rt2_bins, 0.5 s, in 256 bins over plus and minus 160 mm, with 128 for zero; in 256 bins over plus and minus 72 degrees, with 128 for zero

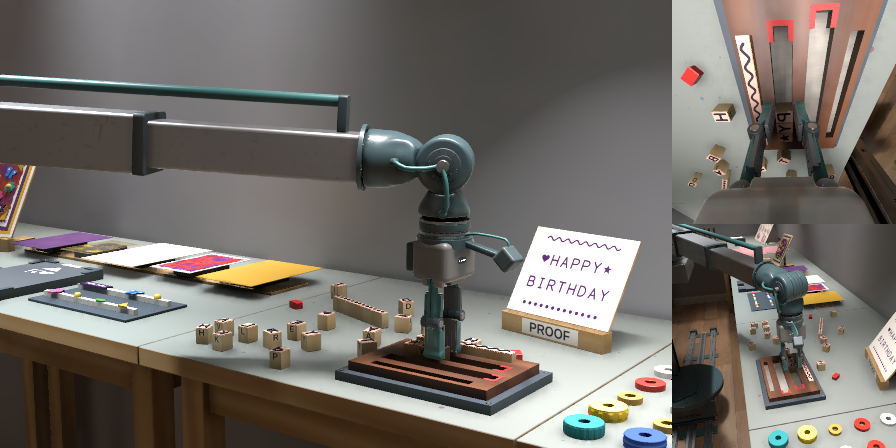R 491 -861 41, 0 0 -100, -100 0 0, 26. Base. Camera -551 -1499 381, 78 61 -15, 61 -79 0

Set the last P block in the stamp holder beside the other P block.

0 122 141 151 128 128 128 168 128 128 128
